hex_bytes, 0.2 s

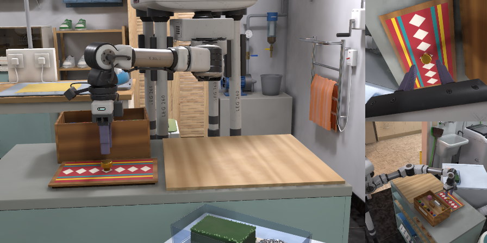R -196 313 1077, 0 100 1, -6 -1 100, 46. Base. Camera 390, 0 23 97, 100 2 0

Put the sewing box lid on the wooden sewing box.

8018058FD80080080095D800800800
